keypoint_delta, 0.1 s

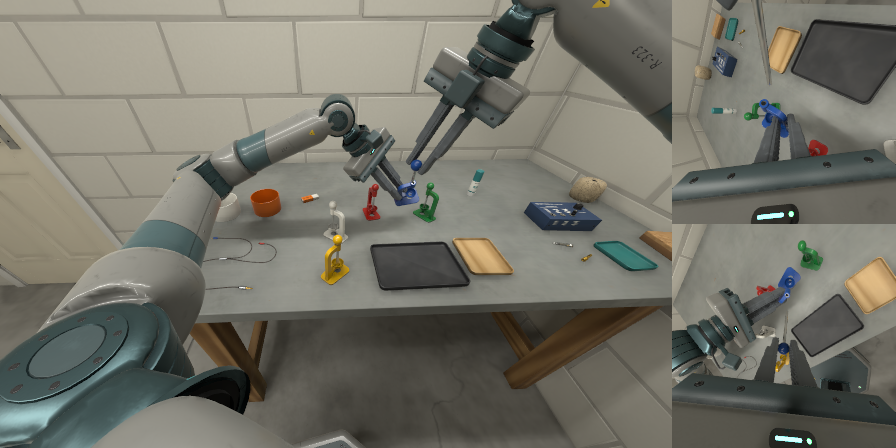R 162 180 414, -27 93 25, 65 37 -67, 20. L 170 314 528, 65 76 6, -60 56 -58, 14. Camera 1286, 0 63 78, 100 0 0

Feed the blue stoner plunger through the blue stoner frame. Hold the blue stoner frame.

R509508516507507483479493508 L494497487506492508491507487
